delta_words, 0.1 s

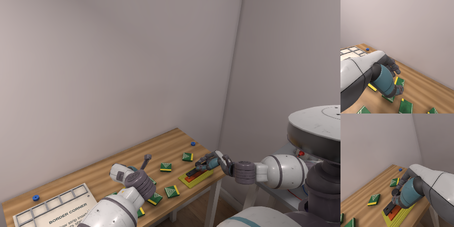R 171 836 897, -80 57 20, 26 2 97, 10, tips 22 38 153, 23 81 154, 9 56 79. L -156 771 779, 17 66 73, 98 0 -22, 40, tips 22 -28 153, 34 -88 155, 9 -88 154. Base. Camera 911, 1 52 85, 100 -3 0

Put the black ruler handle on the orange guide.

R right 3 down 4 away 1 ccw 2 tipleft 1 close 10t502518495i503485495m500500500 L right 0 open 1t500499500i500500499m500500500 B500500500
